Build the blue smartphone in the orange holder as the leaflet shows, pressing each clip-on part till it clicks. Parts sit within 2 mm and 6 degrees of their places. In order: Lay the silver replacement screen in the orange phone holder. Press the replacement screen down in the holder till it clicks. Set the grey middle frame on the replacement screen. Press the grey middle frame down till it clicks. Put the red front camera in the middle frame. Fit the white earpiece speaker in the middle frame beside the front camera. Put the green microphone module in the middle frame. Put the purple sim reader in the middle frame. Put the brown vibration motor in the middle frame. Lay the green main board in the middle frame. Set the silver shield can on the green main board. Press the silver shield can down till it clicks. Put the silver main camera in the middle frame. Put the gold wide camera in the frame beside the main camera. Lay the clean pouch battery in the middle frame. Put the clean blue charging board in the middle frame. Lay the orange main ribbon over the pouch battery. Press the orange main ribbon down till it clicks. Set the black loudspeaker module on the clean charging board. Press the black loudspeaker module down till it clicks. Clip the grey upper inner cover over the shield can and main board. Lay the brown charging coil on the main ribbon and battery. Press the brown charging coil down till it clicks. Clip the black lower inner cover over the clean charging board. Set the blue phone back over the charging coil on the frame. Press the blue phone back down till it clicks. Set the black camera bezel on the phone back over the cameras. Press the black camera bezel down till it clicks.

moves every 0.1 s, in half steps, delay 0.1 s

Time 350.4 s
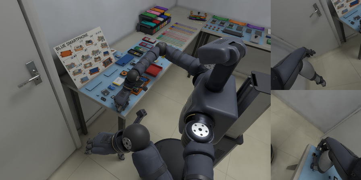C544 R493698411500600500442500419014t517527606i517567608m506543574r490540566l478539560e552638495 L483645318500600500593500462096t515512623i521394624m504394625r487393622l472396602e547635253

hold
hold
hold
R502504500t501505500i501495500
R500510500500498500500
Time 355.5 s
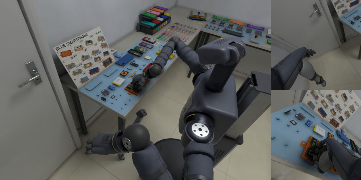C544 R516695456500600496420502560002t518533607i519556609m506543566r490541559l479541554e577634512 L483645318500600500593500462096t515512623i521394624m504394625r487393622l472396602e547635253

hold
Rt500502498i500498499
Rt499500500i500499500
R500496500t500498500i500501500
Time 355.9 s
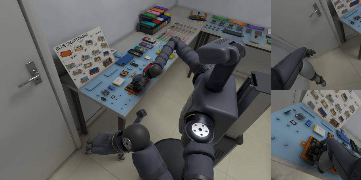C544 R516695456500600496420502560002t518533607i519557609m506543566r490541559l479541554e577634512 L483645318500600500593500462096t515512623i521394624m504394625r487393622l472396602e547635253

R500494500t500496500i500503499
R500488500i499506500m500500501r500500501l500500501
R500482500t501500500i499505500m500500504r500499504l500499502
R502478500t500502500m500500506r500499504l500499504
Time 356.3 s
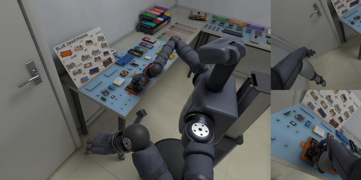C544 R515693456500600496420502560008t517530607i518561608m506543566r490541559l478540554e577633512 L483645318500600500593500462096t515512623i521394624m504394625r487393622l472396602e547635253

R502478500m500500506r500500504l500499504
R500482500i500499499m500500502r500500503l501499503
R500488502m500500502l500500502
Rm500500502r500500502l500500501
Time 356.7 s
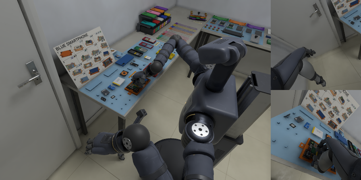C544 R516688456500600496420502560006t517532607i518562608m506543572r491540564l479539558e578631512 L483645318500600500593500462096t515512623i521394624m504394625r487393622l472396602e547635253

Rl500500501
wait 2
Rt500499501i500501502m500501501
Rt501492509i499510511m499501512
Rt500477517i501525517m499512533
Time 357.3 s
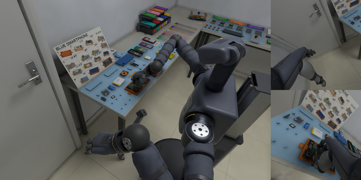C544 R516688456500600496420502560007t517531608i518563609m506543574r491540566l479539560e578631512 L483645318500600500593500462096t515512623i521394624m504394625r487393622l472396602e547635253

Rt499465515i504536513m498541547
Rt500466507i504529505m500555538
Rt498479500i505517499m501549516
Rt498490498i503507499m502528502
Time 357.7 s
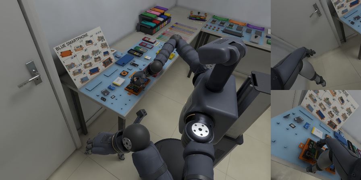C544 R516688456500600496420502560087t517493625i521602625m505588626r491540566l479539560e578631512 L483645318500600500593500462096t515512623i521394624m504394625r487393622l472396602e547635253

hold
hold
R481494511500498500500t499506501i500495501m500498500
R459490522502496502500t500510501i500486501m500489500
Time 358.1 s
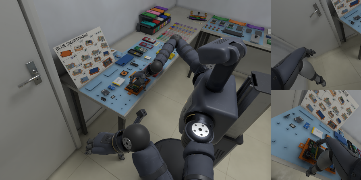C544 R515688456500600496420502559096t515488623i523606624m507606625r491540566l479539560e578631512 L483645318500600500593500462096t515512623i521394624m504394625r487393622l472396602e547635253

R429492541502492502500t500509501i500487501m500488500
R405496555502488502500t500506500i500495500m500489500e489496494
R392504561504488501500t500505500i500498500m500495500e478500491
R394510561505488503500t500506501i500497500m500499500e470508486
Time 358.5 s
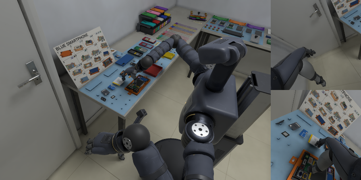C544 R498687466500600498416501554079t515499624i523593626m506593625r491540566l479539560e577631512 L483645319500600500593500462096t515512623i521394624m504394625r487393622l472396602e547635253

R418518547505490503500t500518500i500490500m500493499r500500498l500501498e476510489
R448520530502492502500t500501500i501500500m500499500r499500500l501500500
R474516514
R492510503i500505500r500500501l500500501
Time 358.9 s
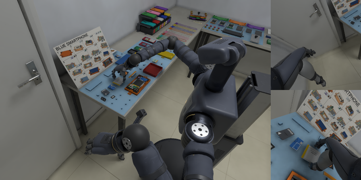C544 R483690475500600500412499548066t515508625i524588626m506589625r490540565l479539559e572632509 L483645318500600500593500462096t515512623i521394624m504394625r487393622l472396602e547635253

R500506500
hold
hold
hold
hold
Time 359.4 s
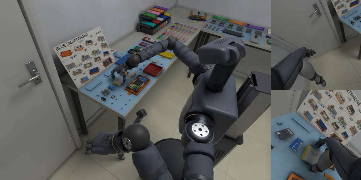C544 R482692475499600500412499548074t515503624i524592626m506591625r490540566l478539560e571633509 L483645319500600500593500462096t515512623i521394624m504394625r487393622l472396602e547635253

R500508500
R500514500
R500514500
R500512500
hold
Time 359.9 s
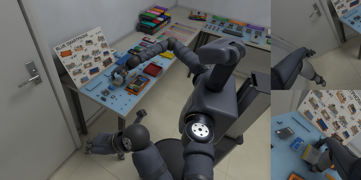C544 R482694475499600500412499548074t515503624i524592626m506591625r490540566l478539560e571635509 L483645318500600500593500462096t515512623i521394624m504394625r487393622l472396602e547635253

hold
hold
Rt500505500i500496500m500495500
hold
Rt500505500i500496500m500495500
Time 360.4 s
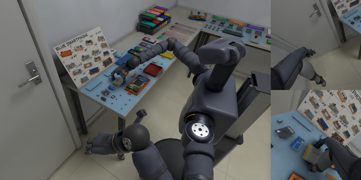C544 R482695475499600500412499548072t515503624i523591626m506590625r490540566l478539560e571635509 L483645318500600500593500462096t515512623i521394624m504394625r487393622l472396602e547635253

Rt500505500i500496500m500495500
Rt500505500i500496500m500495500
Ri500496500m500495500
Rt500499500i500496500m500500499
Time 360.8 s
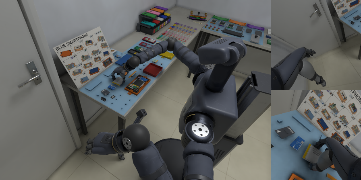C544 R482695475499600500412499548060t515509624i523585626m506584626r490540566l478539560e571635509 L483645318500600500593500462096t515512623i521394624m504394625r487393622l472396602e547635253

Ri500496500
Rt500504500i500500499m500498500
Rt500510500i500499500m500495500r500500498l501500498
Rt500515499i500497500m500493499r500500497
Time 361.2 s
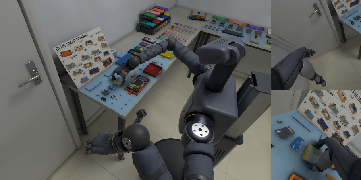C544 R482695475499600500412499548060t515509624i524583625m506583625r490540566l478539560e571635509 L483645318500600500593500462096t515512623i521394624m504394625r487393622l472396602e547635253

Rt500513499i500495500m500494499l501500497
Ri500494500m500493499r500500497
Rr500500497l500500498
Ri499494500r500500497l500500498
hold
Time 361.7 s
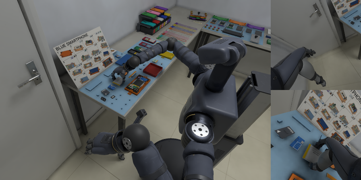C544 R482695475499600500412499548058t515511624i524583626m507583625r490540562l479539556e571635509 L483645318500600500593500462096t515512623i521394624m504394625r487393622l472396602e547635253

Rt501512499r500500497l500501498
hold
Rr500501498l500501498
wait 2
R500496500r499501499l500501498
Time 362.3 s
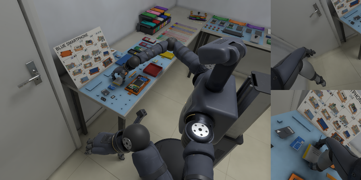C544 R482694475499600500412499548058t515510624i523583626m507583625r491541558l479541552e571635509 L483645318500600500593500462096t515512623i521394624m504394625r487393622l472396602e547635253

R500490500
R500482500
R512476500r500501499
R530468497500502500500
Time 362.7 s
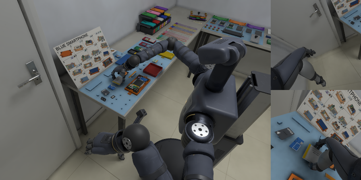C544 R482692475499600500412499548058t516510624i523583626m507583625r490542557l478542551e571634509 L483645318500600500593500462096t515512623i521394624m504394625r487393622l472396602e547635253

R557468491500504500500
R589478488500504500500e558484523
R611494485500506500500
R617502484500506500500
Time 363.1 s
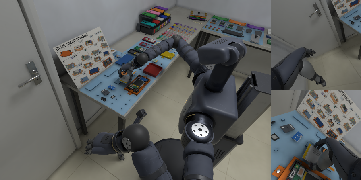C544 R497687473498600501414498551058t516510624i523583626m507583625r490542556l478542551e579631513 L483645318500600500593500462096t515512623i521394624m504394625r487393622l472396602e547635253

R601508487500506498500
R571510491
R540510494500502498500
R516508498
